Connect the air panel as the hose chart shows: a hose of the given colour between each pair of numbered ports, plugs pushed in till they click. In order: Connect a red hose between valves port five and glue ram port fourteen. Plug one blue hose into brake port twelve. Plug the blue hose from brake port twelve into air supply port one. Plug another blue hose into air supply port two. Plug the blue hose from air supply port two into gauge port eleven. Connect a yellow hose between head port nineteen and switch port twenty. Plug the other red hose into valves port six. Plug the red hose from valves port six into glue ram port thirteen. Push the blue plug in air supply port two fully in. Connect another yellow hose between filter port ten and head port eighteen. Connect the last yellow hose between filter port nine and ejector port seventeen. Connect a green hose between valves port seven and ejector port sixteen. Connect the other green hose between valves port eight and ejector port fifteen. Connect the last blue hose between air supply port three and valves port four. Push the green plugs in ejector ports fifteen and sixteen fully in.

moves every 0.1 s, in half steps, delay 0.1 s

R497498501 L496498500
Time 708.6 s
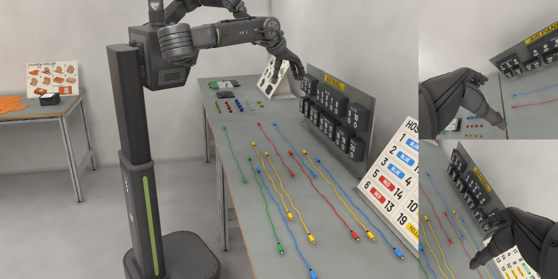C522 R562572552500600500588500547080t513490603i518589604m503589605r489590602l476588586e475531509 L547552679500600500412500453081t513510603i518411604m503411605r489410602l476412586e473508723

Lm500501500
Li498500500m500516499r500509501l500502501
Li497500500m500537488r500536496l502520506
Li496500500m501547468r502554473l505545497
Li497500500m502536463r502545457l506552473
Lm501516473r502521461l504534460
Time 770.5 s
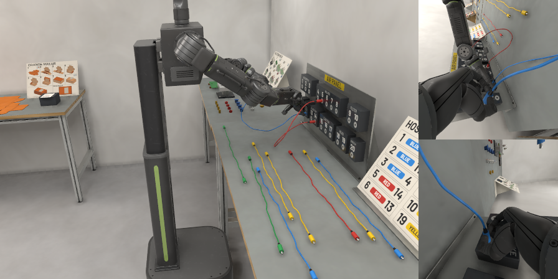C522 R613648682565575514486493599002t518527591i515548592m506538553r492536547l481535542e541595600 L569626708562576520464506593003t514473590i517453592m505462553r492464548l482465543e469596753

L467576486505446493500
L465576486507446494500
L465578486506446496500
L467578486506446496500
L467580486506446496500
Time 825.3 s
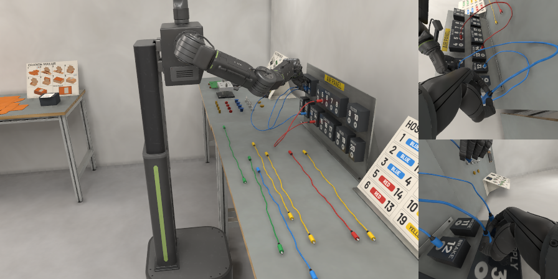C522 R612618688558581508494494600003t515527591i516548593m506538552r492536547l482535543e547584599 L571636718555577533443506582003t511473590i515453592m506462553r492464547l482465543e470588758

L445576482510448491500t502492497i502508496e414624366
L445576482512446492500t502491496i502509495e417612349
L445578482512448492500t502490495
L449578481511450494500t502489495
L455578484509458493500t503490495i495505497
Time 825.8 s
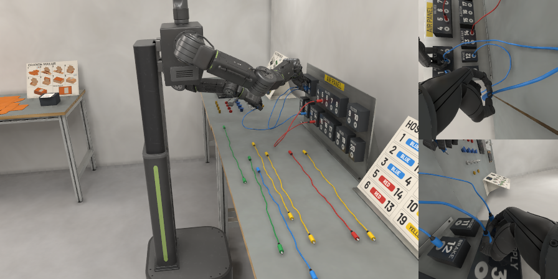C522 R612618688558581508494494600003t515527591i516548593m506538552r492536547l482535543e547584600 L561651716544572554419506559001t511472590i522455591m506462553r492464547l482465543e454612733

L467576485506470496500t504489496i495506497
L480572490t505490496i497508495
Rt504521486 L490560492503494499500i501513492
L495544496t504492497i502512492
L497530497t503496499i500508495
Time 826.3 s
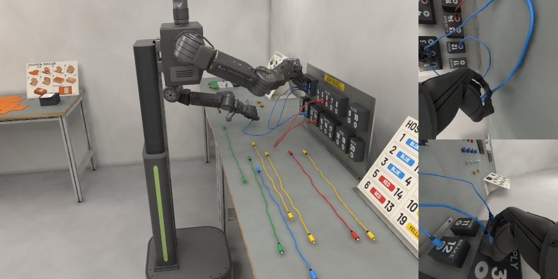C522 R612618688558581508494494600003t515527591i516548593m506538552r492536547l482535543e547584600 L555665715535568564409507542001t510471589i517453593m506462553r492464547l482465543e447620711

L497520497t503496499i500507496
L499512497
L499506497
hold
hold
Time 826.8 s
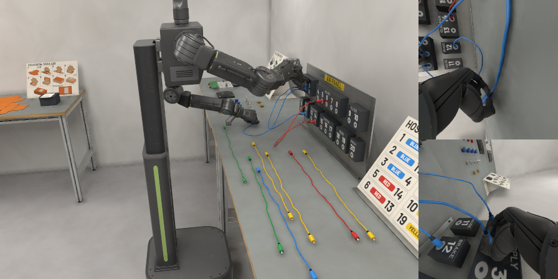C522 R612618688558581508494494600003t515527591i516548593m506538552r492536547l482535543e547584600 L554670714535568564409507542003t511473590i516453592m506462553r492464547l482465543e448620709

hold
Lt501496499i501504498
Lt500499500i500501500
Lt500501500i500499500
Lt500502500i499498500
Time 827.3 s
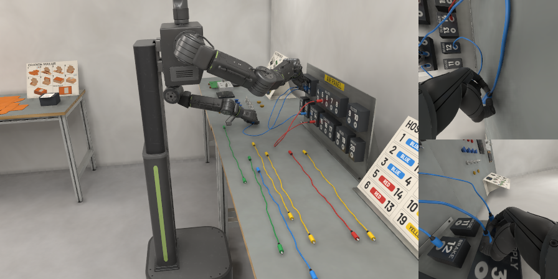C522 R612618688558581508494494600003t515527591i516548593m506538552r492536547l482535543e547584600 L554670714535568564410506542004t511474591i516453592m506462553r492464547l482465543e448620709

Li500498499
Lt500503499i500498499
Lt501507500i499491499m500501503r500500501l500501502
Lt502504500m500500505r500501503
Lt503501500m500500505r500502506l501502505
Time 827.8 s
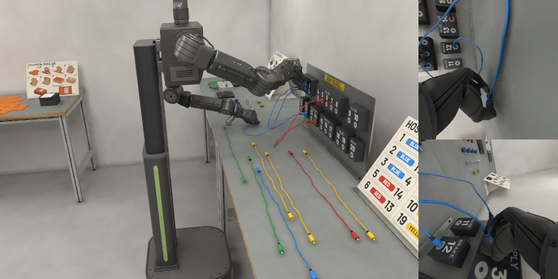C522 R612618688558581508494494600003t515527591i516548593m506538552r492536547l482535543e547584600 L554670714535568564410506542010t511478590i515449592m506462553r492464547l482465543e448620709

Lt502498500m500500505l500500503
Lm500500504l500500503
Lt501499500m500501504r500500502l500500501
L499496497r500500502l500500501
L499488497l500500501
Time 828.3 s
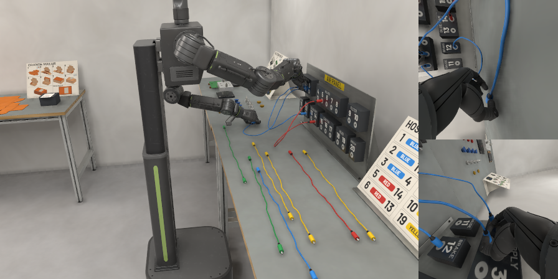C522 R612618688558581508494494600003t515527591i516548593m506538552r492536547l482535543e547584600 L554670714535568564410506542014t514479591i514442591m506463561r492466553l482466548e448620709

L497478497r500500502l500500501
L497464497l501501502
L496452498
L499446497
L499450497
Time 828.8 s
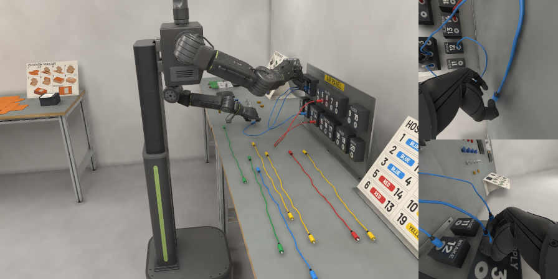C522 R612618688558581508494494600003t515527591i516548593m506538552r492536547l482535543e547584600 L554667714535568564410507542013t514479590i514442591m506464562r492466555l482467550e447620711

L499464497
L499478497
hold
hold
hold
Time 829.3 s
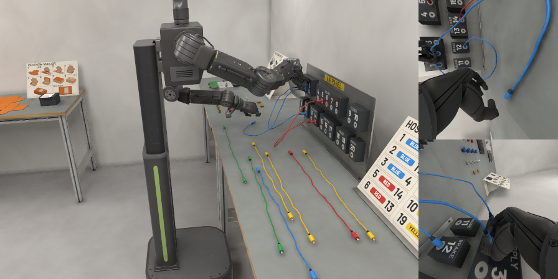C522 R612618688558581508494494600003t515527591i516548593m506538552r492536547l482535543e547584600 L554659714535568564410506542013t514478590i514442591m506464562r492466556l482467550e447619713

Rt503518490i504482486
Rt501508496i501491495
Rt500499500i500501500
hold
Rt500498500i500502500
Rt500497500i500502500
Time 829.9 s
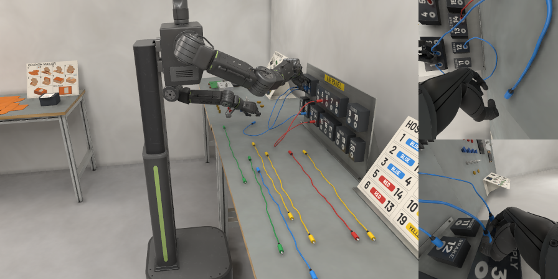C522 R612618688558581508494494600004t515527591i515549593m506538552r492536547l482535543e547584600 L554659714535568564410507542013t514478590i514442591m506464562r492466556l482467550e447619713

Rt500495500i500505499
Rt499494500i499509498m500499504r500499501l500500503
Rt499497500i499507499m500498506r500498505l500498505
Ri499503499m500499507r500499504l501497506
Rm500500506r500499506l500498506
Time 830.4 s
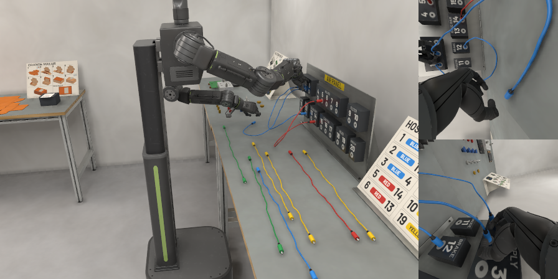C522 R612618687558581508495494600014t514521590i515558592m506537556r492535548l482535545e547584600 L554659714535568564410506542013t514478590i514442591m506464562r492466556l482467550e447619713

R494492498l500499505
R488484497r500499503l500500505
R470472490500502500500m500500501
R446462478500504500500r500500501l500500501
R420460459500508500500l500501498
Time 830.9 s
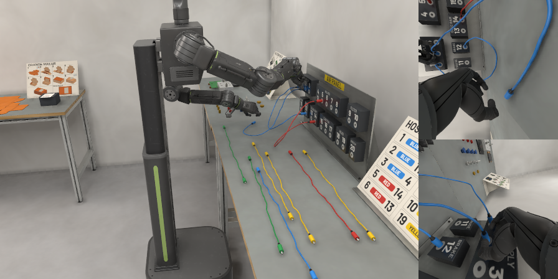C522 R611617687558581508495494600013t514521591i514558591m506537561r492534555l482532552e547584598 L555659714535568564410506542013t514478590i514442591m506464562r492466556l482467550e447619713

R399464441498510499500
R392476421499514497500
R394490405499518497500l500500499
R404502392499522497500
R412508382497524497500
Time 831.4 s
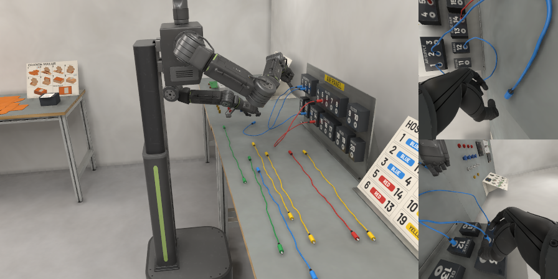C522 R595610678560580504501494600013t514521590i514558591m506537562r492534555l482533551e544591582 L554659714535568564410507542013t514478590i514442591m506464562r492466556l482467550e447619713

R419514376496526498500
R422516373496526498500
R422518373497526497500
R427518373497528497500
R443522371497530497500
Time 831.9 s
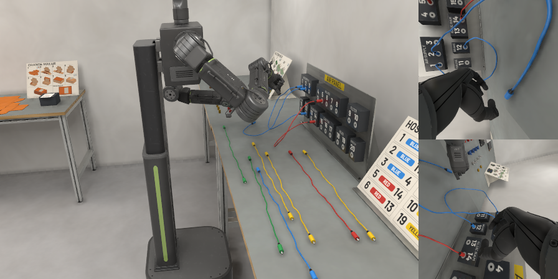C522 R578612654561579494517495598013t514521590i514558591m506537562r492534555l482533551e533598562 L554659714535568564410506542013t514478590i514442591m506464562r492466556l482467550e447619713

R467526370495532496500
R494532366495534496500
R512534365495536496500
R523532360496538494500e440464415
R523530360494540493500e442458420
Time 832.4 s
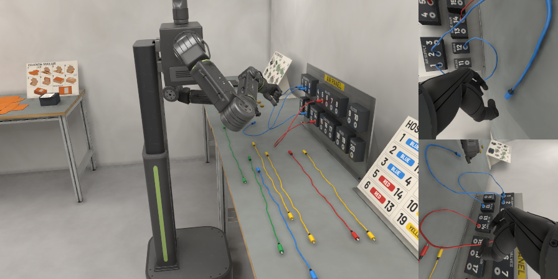C522 R571618625560577478539496592013t514521590i514558591m506537562r492534555l482533551e519598542 L554659714535568564410506542013t514478590i514442591m506464562r492466556l482467550e447619713

R517526358494540493500
R511522357494538493500
R507516356496538494500
R503512356496538494500
R499510355496540494500
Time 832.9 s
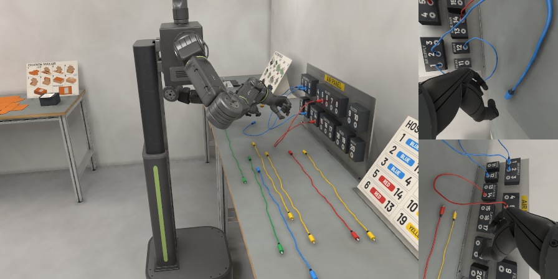C522 R575623597555574461561496579013t514521590i514558591m506537562r492534555l482533551e507588527 L554659714535568564410506542013t514478590i514442591m506464562r492466556l482467550e447619713

R496508356494540493500
R495506358494538493500
R495508364494538493500
R498510372496536494500
R500512379496534494500
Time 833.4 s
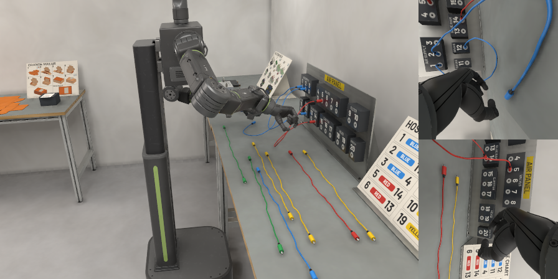C522 R575625568546570446579495561013t514521590i514558591m506537562r492534555l482533551e497574516 L555659714535568565410506542013t514478590i514442591m506464562r492466556l482467550e447619713

R502510399496528494500
R501508425497520497500
R500504452499514497500
R500502474498508499500
R498500488
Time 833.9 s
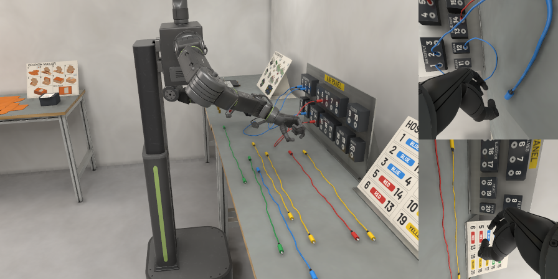C522 R575627548538568437589493546013t514521590i514558591m506537562r492534555l482533551e494565513 L555659714535568565410506542013t514478590i514442591m506464562r492466556l482467550e447619713

hold
hold
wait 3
R498498504
R498498506
hold
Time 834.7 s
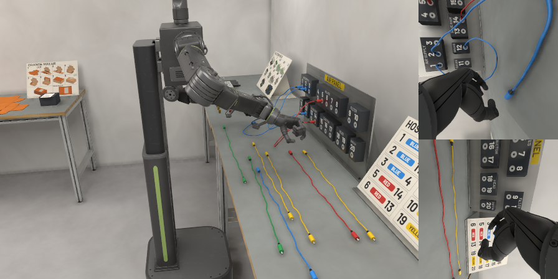C522 R575628547537568436590493544013t514521590i514558591m506537562r492534555l482533551e494565513 L554659714535568565410506542013t514478590i514442591m506464562r492466556l482467550e447619713

R498498504
hold
hold
L497510503500512500500
L496522505500522500500
L493536506500534500500
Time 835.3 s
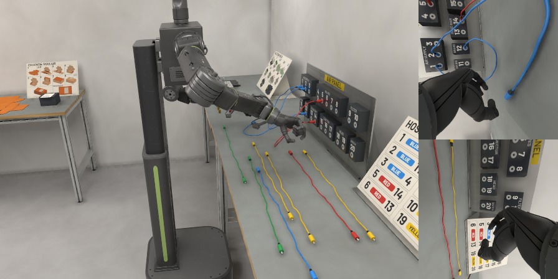C522 R575628547537568436590493544013t514521590i514558591m506537562r492534555l482533551e494565513 L554660714536568564411506544013t514479590i514442591m506464562r492466556l482467550e447618714

L494542509500538500500
L494544509500530500500
L495544507
L497536503
L496528498
